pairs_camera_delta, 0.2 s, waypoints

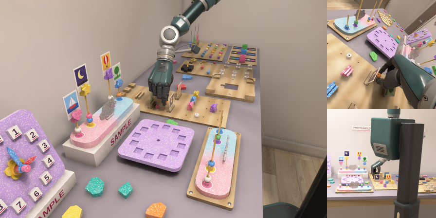R 5 -30 794, -1 86 52, -25 50 -83, 4, tips 15 32 125, 16 59 126, 7 44 67, -10 41 60, -22 40 54. Base. Camera 1255, 1 -85 -52

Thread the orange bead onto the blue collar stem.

position x=+0 y=-22 z=-14 rotation rx=+0.0 ry=+0.0 rz=-0.1 grip=-4 thumb thumb_x=+0 thumb_y=+6 thumb_z=-2 index index_x=+1 index_y=-6 index_z=-2 middle middle_x=+0 middle_y=+0 middle_z=+0 ring ring_x=+0 ring_y=+0 ring_z=+0 little little_x=+0 little_y=+0 little_z=+0
